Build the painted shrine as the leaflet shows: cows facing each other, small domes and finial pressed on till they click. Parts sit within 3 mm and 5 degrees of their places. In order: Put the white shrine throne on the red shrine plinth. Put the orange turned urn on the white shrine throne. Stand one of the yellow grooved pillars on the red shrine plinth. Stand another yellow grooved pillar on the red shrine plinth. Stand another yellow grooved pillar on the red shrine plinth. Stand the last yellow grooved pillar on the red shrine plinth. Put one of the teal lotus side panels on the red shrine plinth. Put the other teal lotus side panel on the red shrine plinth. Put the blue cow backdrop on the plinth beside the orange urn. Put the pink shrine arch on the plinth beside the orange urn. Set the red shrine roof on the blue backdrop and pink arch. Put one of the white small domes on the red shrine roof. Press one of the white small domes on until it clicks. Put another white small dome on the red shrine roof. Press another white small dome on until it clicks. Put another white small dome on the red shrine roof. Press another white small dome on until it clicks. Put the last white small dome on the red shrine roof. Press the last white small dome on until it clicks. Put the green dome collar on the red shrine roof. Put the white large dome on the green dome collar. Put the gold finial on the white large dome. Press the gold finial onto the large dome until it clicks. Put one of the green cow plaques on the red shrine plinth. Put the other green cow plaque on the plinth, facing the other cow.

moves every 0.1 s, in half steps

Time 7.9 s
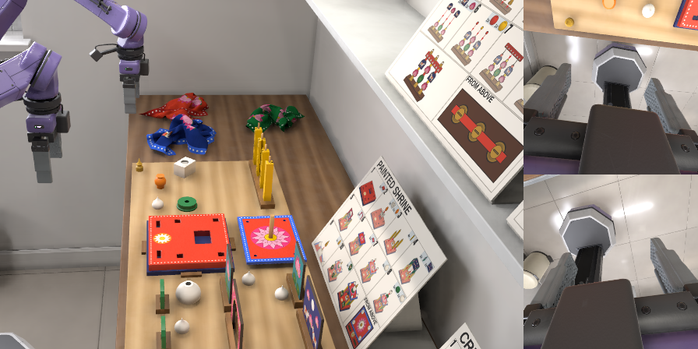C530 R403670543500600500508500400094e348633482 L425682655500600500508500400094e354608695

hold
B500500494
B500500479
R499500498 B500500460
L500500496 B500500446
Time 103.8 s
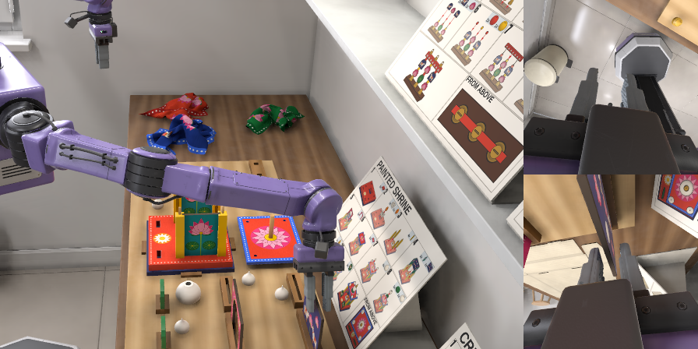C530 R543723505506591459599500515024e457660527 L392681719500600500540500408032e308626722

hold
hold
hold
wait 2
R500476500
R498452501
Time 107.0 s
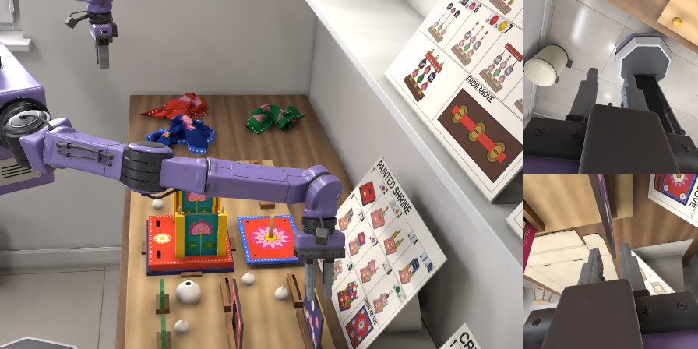C530 R542715505506591460599500515024e455656525 L392681719500600500540500408032e308626722

R502518499
R502538499
R502548499
R502544499
R500530500
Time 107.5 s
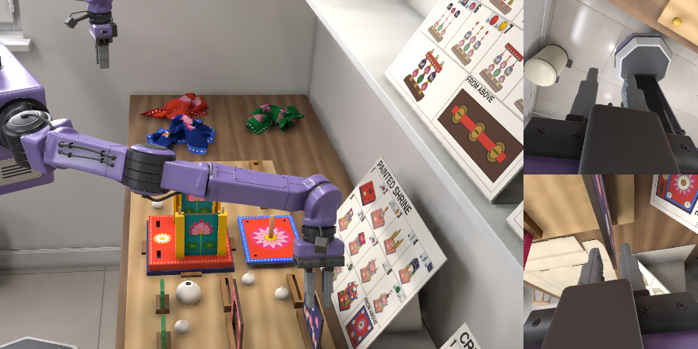C530 R543721505506591460599500515024e456658526 L392681719500600500540500408032e308626722

hold
hold
hold
R500500500
hold
R500500500500500500476
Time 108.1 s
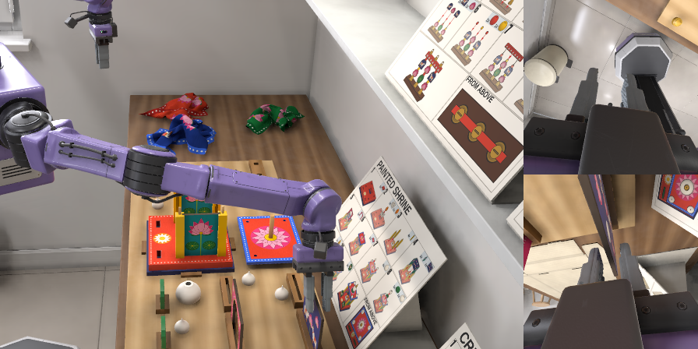C530 R543723505506591460599500515024e456659526 L392681719500600500540500408032e308626722

hold
hold
hold
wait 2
R500476500
R499452503
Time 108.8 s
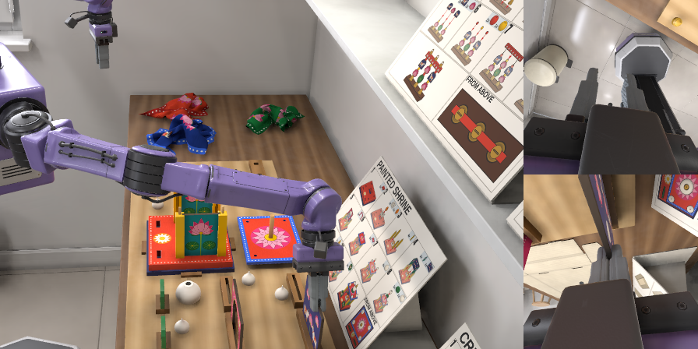C530 R543721505506591460599500515005e456659526 L392681719500600500540500408032e308626722

R495424509
R487410519
R472408541e476472461
R458414563
R442424585
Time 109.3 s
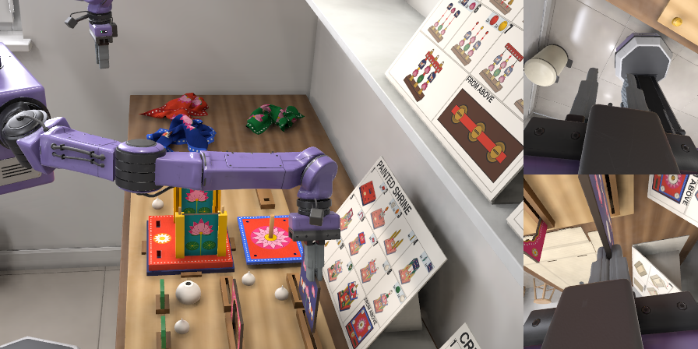C530 R539706511507591460599499515005e453653521 L392680719500600500540500408032e308626723

R432434601
R424440613
R420446619
R418448620
R418448620
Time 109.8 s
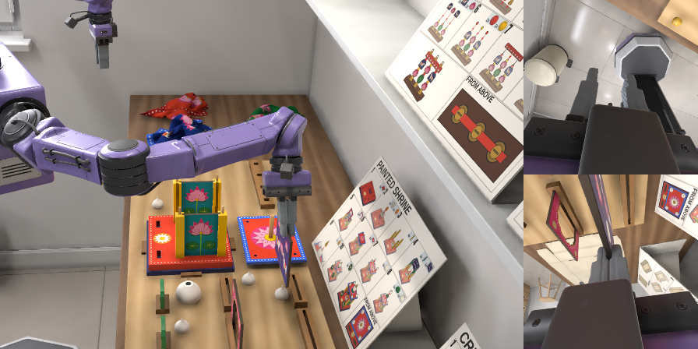C530 R524694533507591460599499515005e448650514 L392681719500600500540500408032e308626723

R418448620
R418448620e505470515
R419448622
R419450622
R419448622
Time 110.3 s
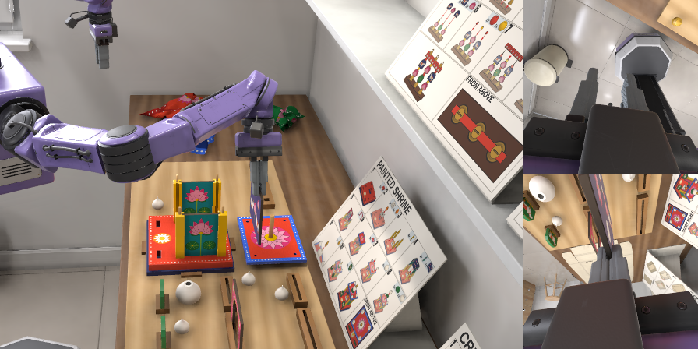C530 R509684556507591460599499515005e448644516 L392681719500600500540500408032e308626723

R417450623
R416450621
R418454620e506432561
R423466612
R433482598
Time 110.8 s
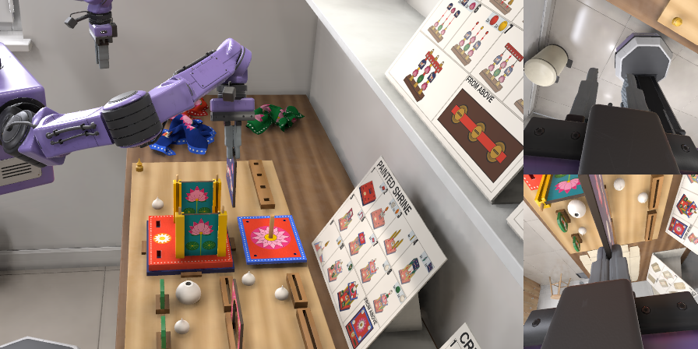C530 R494676578507591459599499515005e449631526 L392681719500600500540500408032e308626722

R451504572
R470520544
R486524522
hold
hold
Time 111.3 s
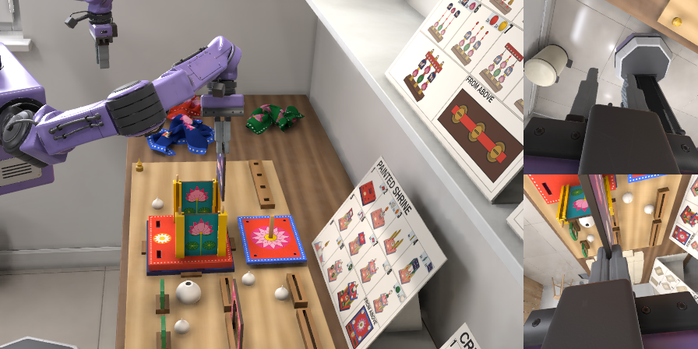C530 R489678585506591460599500515005e450628531 L392681719500600500540500408032e308627722

hold
R498500501
hold
R498502501
R500510500
R500522500
R500530500
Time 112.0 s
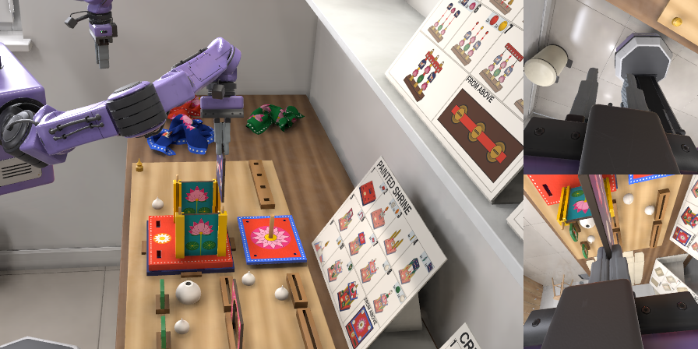C530 R489680585506591460599500515005e450629531 L392681719500600500540500408032e308627722

R498534501
R498532501
R500530500e509520496
R500538500e511526495
R500550500
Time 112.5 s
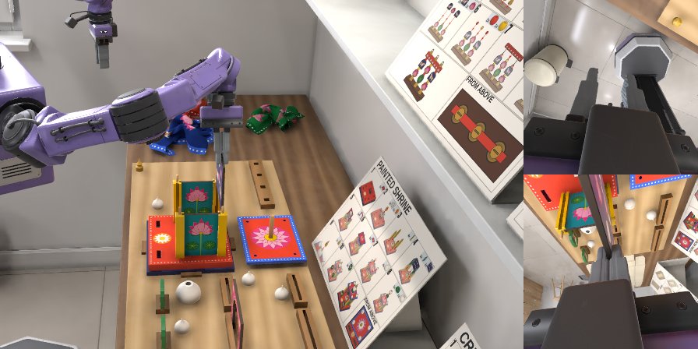C530 R489686585506591460599500515005e452632531 L392680719500600500540500408032e308626722

R500570500
R500586500
R500596500
R499600498
R497594499e513542501
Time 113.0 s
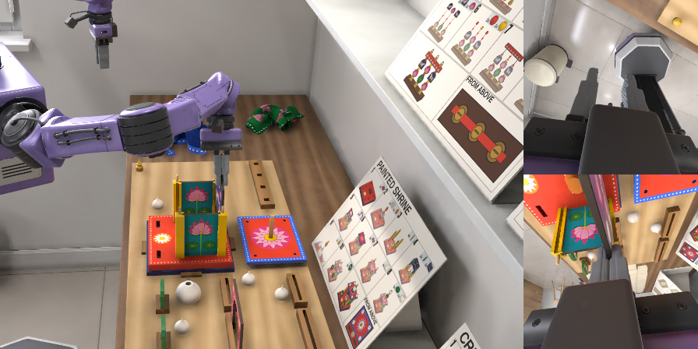C530 R489702585506591459599500515005e454639531 L392681719500600500540500408032e308626723

R497586499e513544499
R498566501e510534502
R500548500
R500526500
hold
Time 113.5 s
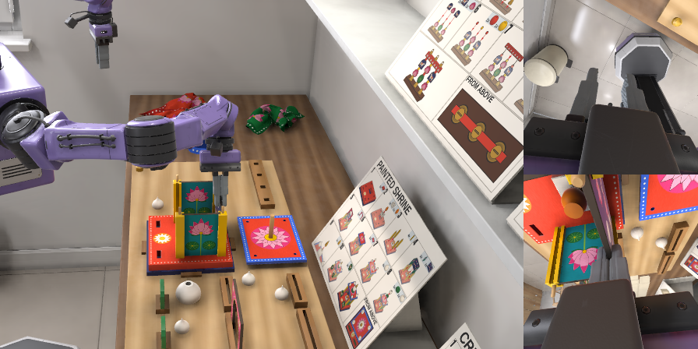C530 R489715585506591459599500515005e456645531 L392681719500600500540500408032e308627722

hold
hold
hold
R500500500500500500513
hold
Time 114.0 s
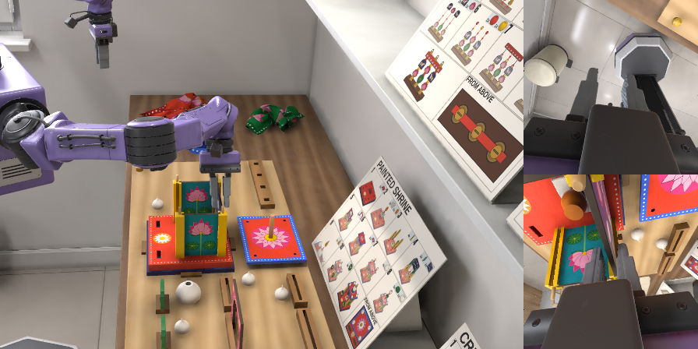C530 R489715585506591460599500515018e456645531 L392681719500600500540500408032e308627722

hold
hold
hold
hold
R500476500500500500506
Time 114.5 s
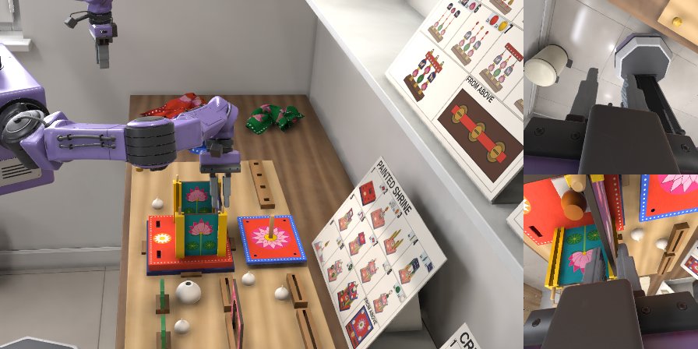C530 R489715585506591460599500515018e456645531 L392681719500600500540500408032e308627722

R501450497
R504420479503500501500
R505412454507500501500
R510436416514500502500
R516472385520500504500
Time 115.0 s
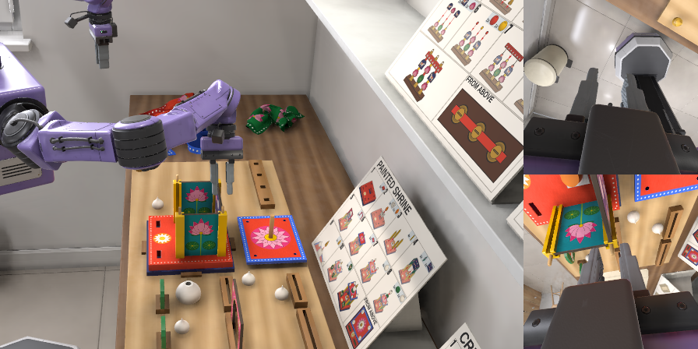C530 R490702578506593464599499515024e452643524 L392681719500600500540500408032e308627722

R521506366522500505500
R524526358522500505500
R523536356521500504500
R523538356521500504500
R520540355521500504500e413594429
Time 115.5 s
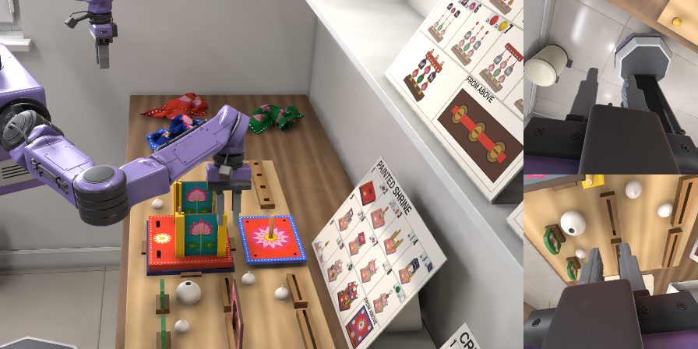C530 R495706552503598479599500515024e438659503 L392681719500600500540500408032e308627722

R522540354521500504500e418580445
R521540352521500504500e421572457
R522538354521502504500e434566471
R520536364521502502500e447554480
R516532381519500503500e459544488
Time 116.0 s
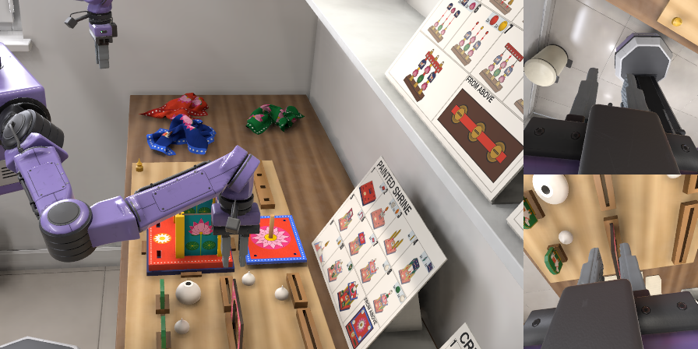C530 R499713525501600494599500515024e424673494 L392681719500600500540500408032e308626722

R513526407513500501500e475530494
R510518430509500500500e483520497
R507510457e493510499
Re496506500
hold
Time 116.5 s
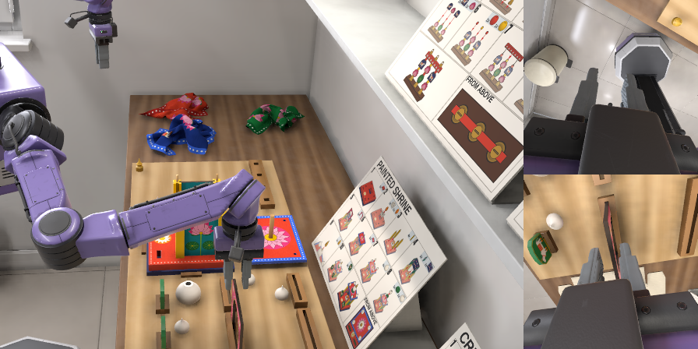C530 R501716514500600500599500515024e421677494 L392680719500600500540500408032e308627722

R501500497500500500500
hold
hold
R500520500
R501538502
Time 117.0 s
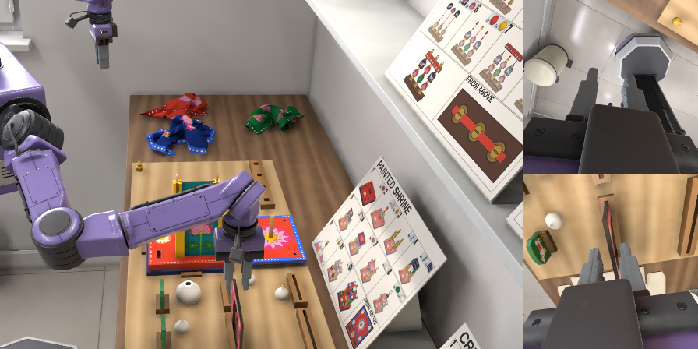C530 R501718514500600500599500515024e421678494 L392681719500600500540500408032e308626722

R500550500
R500546500
R500530500
R500516500
hold
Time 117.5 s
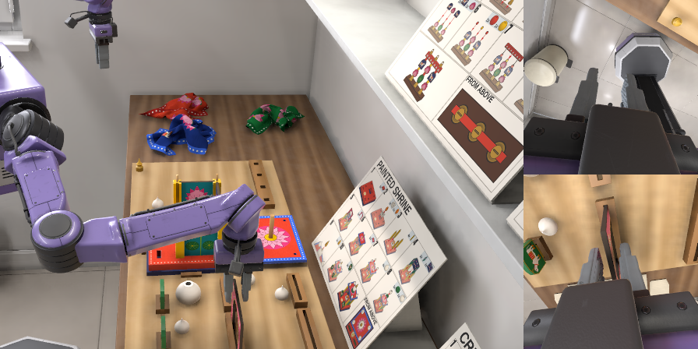C530 R501724514500600500599500515024e420679494 L392680719500600500540500408032e308626722

hold
hold
R500500500502500499476
hold
hold
R500500500500500500500
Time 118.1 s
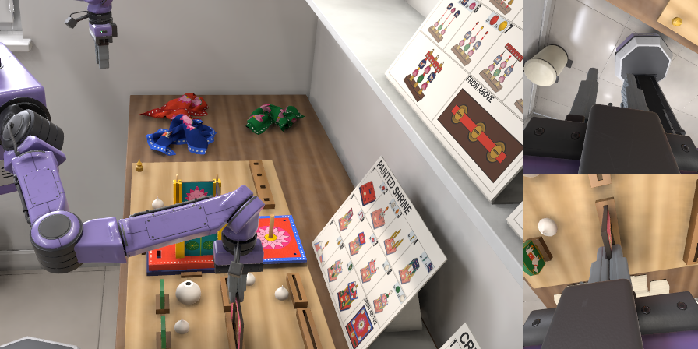C530 R501725514500600500599500515005e420679494 L392681719500600500540500408032e308626722

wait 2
R500476500
R498454501
R498426501
R498412501
R500404500
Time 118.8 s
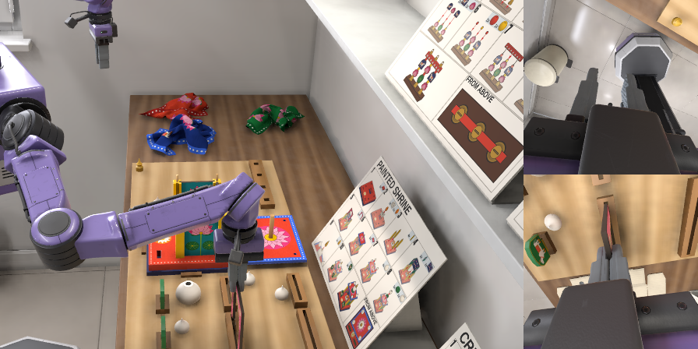C530 R501716514501600500599499515005e421677493 L392681719500600500540500408032e308626722

R499402503
R494400516
R486402533
R474412558
R463426583
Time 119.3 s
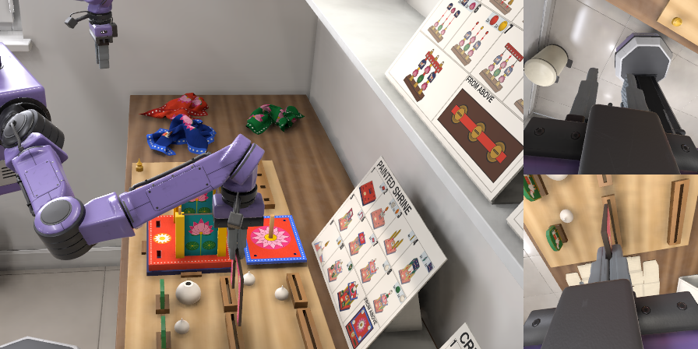C530 R499697517501600500599499515005e423671494 L392680719500600500540500408032e308626723

R451444605
R444458620
R439466628
R437472634
R436474634
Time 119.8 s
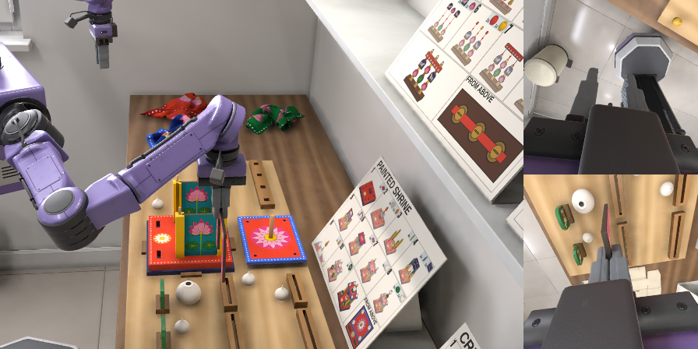C530 R489688539501600500599499515005e426666494 L392681719500600500540500408032e308626722

R436476634
R436476634
R436476634
R436476634
R436476636
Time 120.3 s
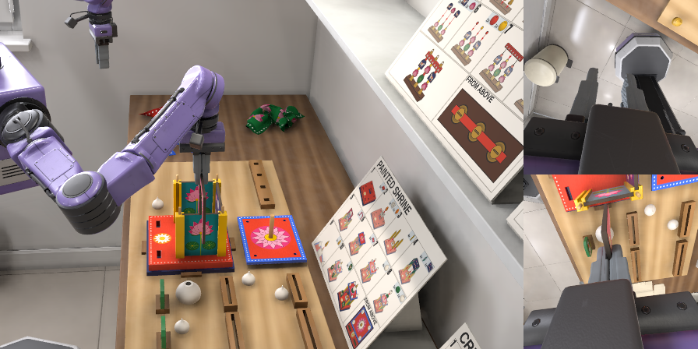C530 R477683564501600500599500515005e434660499 L392681719500600500540500408032e308626722

R436476634
R436476634
R440480624
R446486610
R459498584
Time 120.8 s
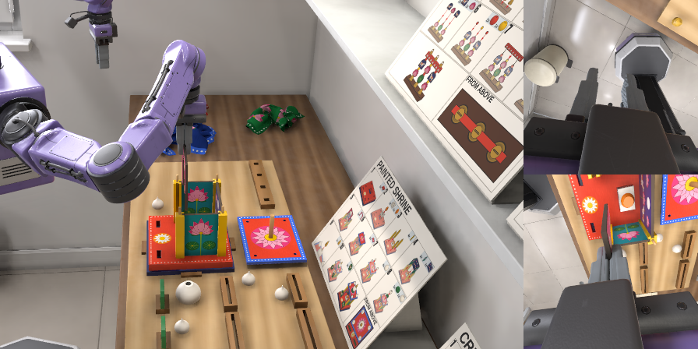C530 R465679588500600499599500515005e445650511 L392681719500600500540500408032e308626722

R472508559
R484512533
hold
R496504506
hold
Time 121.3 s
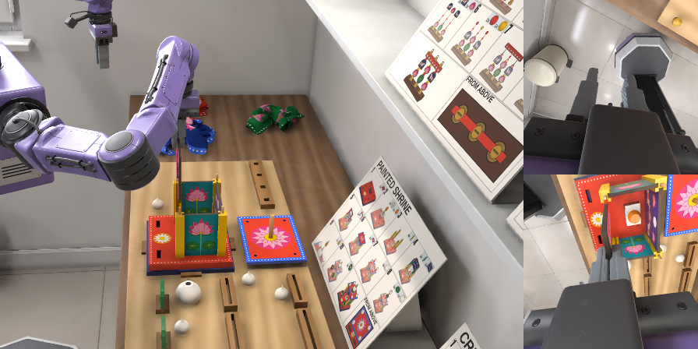C530 R462681596500600500599500515005e448647516 L392681719500600500540500408032e308626722

hold
hold
R500512500
R502522499
R502532499
R502534499
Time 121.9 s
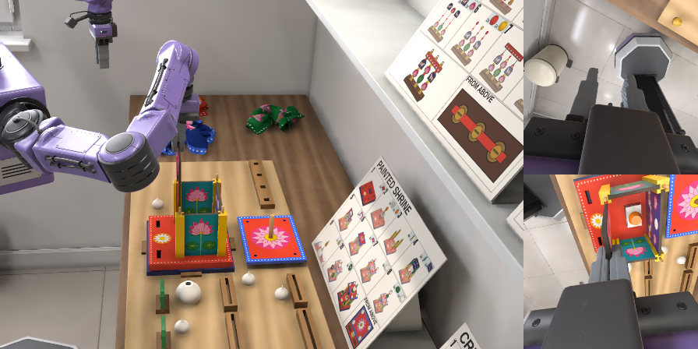C530 R462684596500600500599500515005e448648516 L392681719500600500540500408032e308626722

R500532500
R500532500
R500538500
R500550500
R500568500
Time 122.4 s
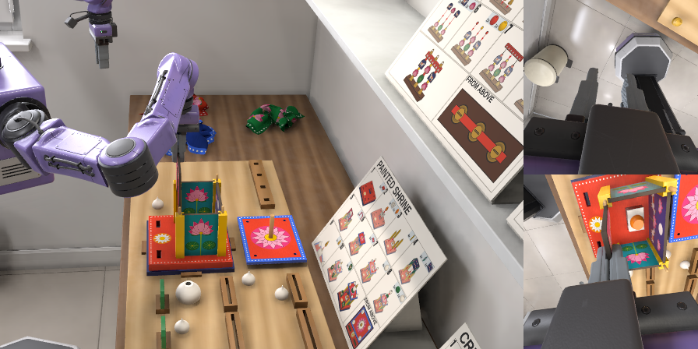C530 R462691596500600500599500515005e448651515 L392681719500600500540500408032e308626722

R500584500
R500596500
R500600500
R500596500
R497586499
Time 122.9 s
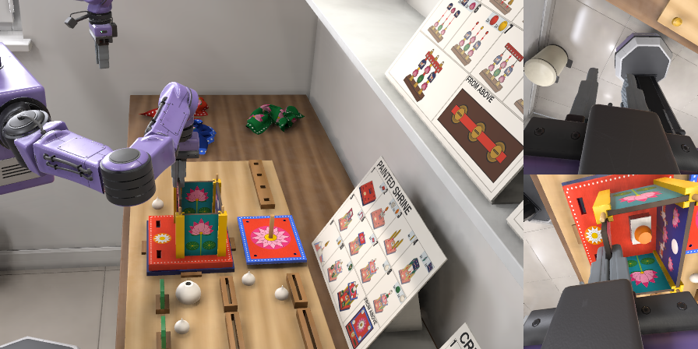C530 R462709596500600500599500515005e448655514 L392681719500600500540500408032e308626722

R497568499
R499548498
R500528500
R500512500
hold
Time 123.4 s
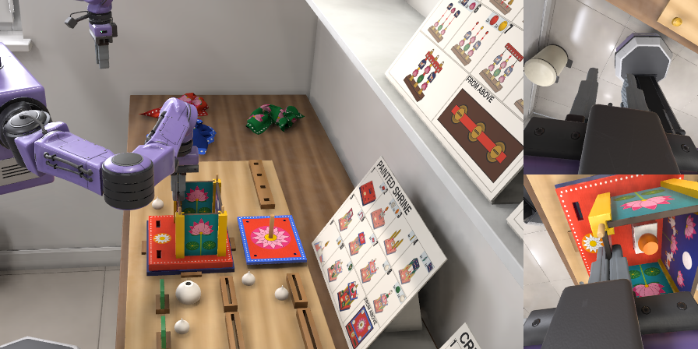C530 R462717596500600500599500515005e448657513 L392681719500600500540500408032e308626722

hold
R500500500501500502513
hold
hold
R500500500
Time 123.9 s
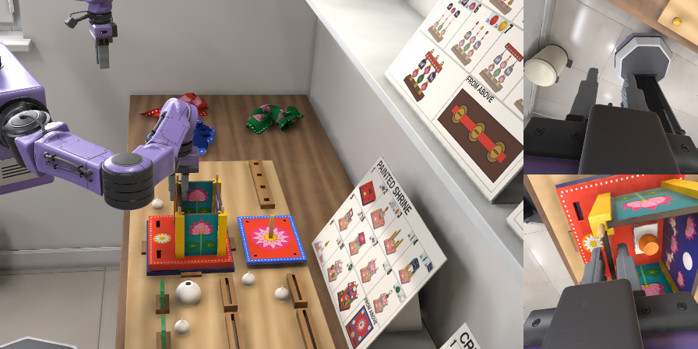C530 R462717596500600500599500515018e448657513 L392681719500600500540500408032e308626722

hold
hold
R500476500500500500512
R503452501500502500500
R520432500499512498500e502488504
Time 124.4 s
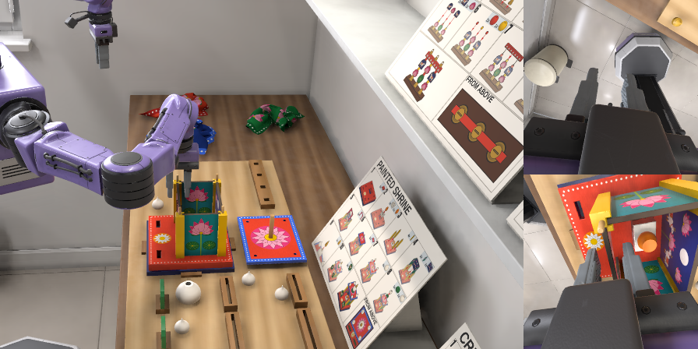C530 R462713596499600500599500515030e448657513 L392681719500600500540500408032e308626722

R540430502499526498500e506488508
R562448501500538500500
R573470502500546500500
R580490501500550500500
R581500501500552500500
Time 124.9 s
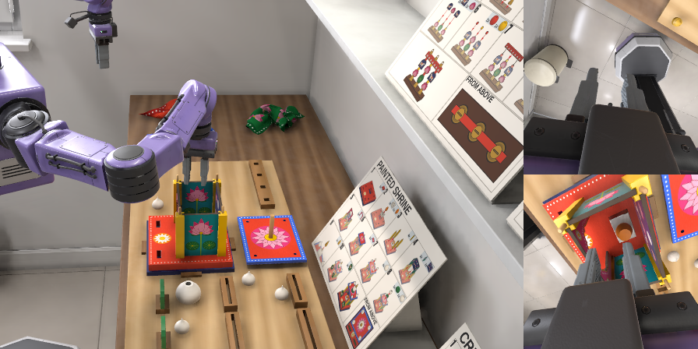C530 R474706597500600500599500489030e450655516 L392681719500600500540500408032e308627722

R583502500500554500500
R583504500500554500500
R584504502499554498500
R582504502499552498500
R582504502499552498500
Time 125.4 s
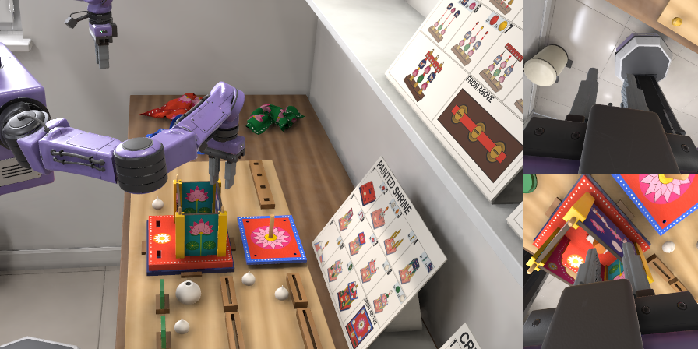C530 R490706597499600500589500455030e453653521 L392681719500600500540500408032e308627722

R581504501499552498500
R582504502501552497500e517498534
R583504500501552497500e520500539
R583506500500552500500e518502540
R584506502500552500500
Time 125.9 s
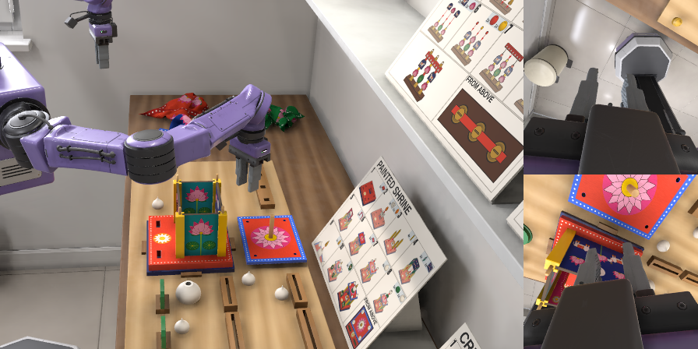C530 R506707597499600500568500427030e456652528 L392681719500600500540500408032e308627722

R582512502500552500500
R580522503499552498500
R569544502501546497500
R555564501501536497500
R535570500501522497500
